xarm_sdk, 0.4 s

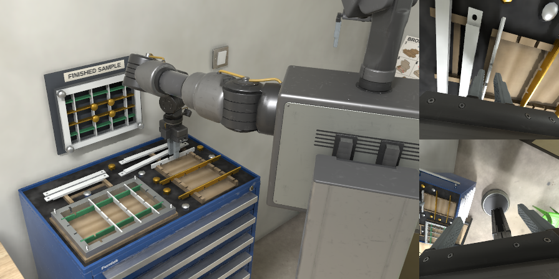R 488 12 497, 0 0 -100, 0 -100 0, 110. L 478 576 36, 0 0 -100, -54 -84 0, 20. Base. Camera -797 114 850, 85 22 -49, 26 -96 3
right.set_servo_cartesian([488.5, 11.9, 497.0, -179.9, 0.0, -0.1])
right.set_gripper_position(850)
left.set_servo_cartesian([477.6, 576.3, 35.9, 179.9, 0.1, -33.0])
left.set_gripper_position(156)
base.move(0.0, 0.0, 0.0)

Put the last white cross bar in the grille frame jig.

right.set_servo_cartesian([488.5, 11.7, 497.0, -179.9, 0.0, -0.1])
left.set_servo_cartesian([477.4, 576.1, 23.2, 180.0, 0.1, -33.0])
